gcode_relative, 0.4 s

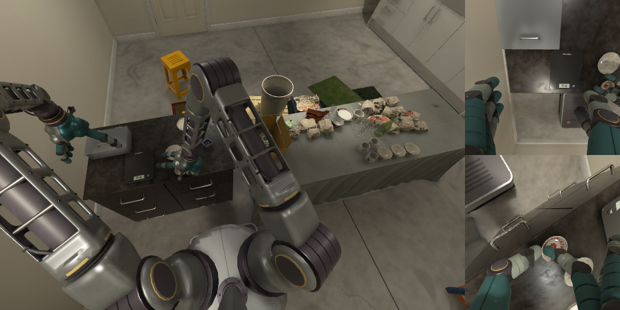R 608 145 34, 14 25 -96, 48 83 29, 1, tips 0 -16 232, 37 158 212, 0 13 235, -37 158 212. L 710 558 274, 0 0 -100, 0 -100 0, 202, tips 0 120 232, 37 -117 234, 0 -117 234, -37 -117 234. Camera 42 -11 1138, 48 -11 -87, -23 -97 0

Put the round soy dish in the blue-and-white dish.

T1 G91 G1 X1.7 Y0.4 Z25.1 A0.0 B0.0 C0.0 S0.0
T1 M100 (thumb) 0.0 21.8 -9.8
T1 M100 (index) 0.0 -17.1 14.7
T1 M100 (middle) 0.0 -30.5 -15.3
T1 M100 (ring) 0.0 -17.1 14.7
T2 G91 G1 X0.3 Y-0.1 Z-0.2
